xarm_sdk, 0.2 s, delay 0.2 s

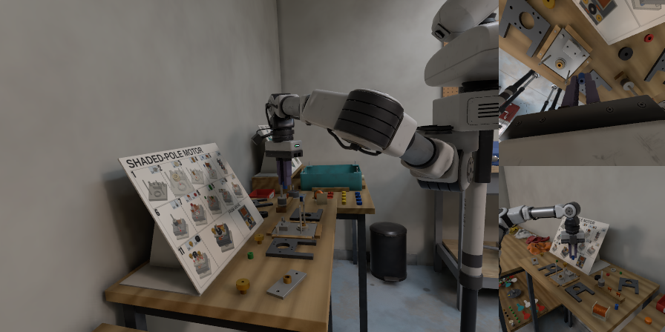R 641 -14 140, 1 0 -100, 83 -56 1, 13. Base. Camera 470 806 304, 32 -94 -13, -95 -31 -7
arm.set_servo_cartesian([641.5, -14.1, 140.1, 179.6, -0.2, 55.8])
arm.set_gripper_position(99)
base.move(0.0, 0.0, 0.0)

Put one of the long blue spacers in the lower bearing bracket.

arm.set_servo_cartesian([590.5, 59.2, 133.6, 180.0, 0.2, 59.5])
arm.set_gripper_position(70)
base.move(-0.1, 0.0, 0.0)
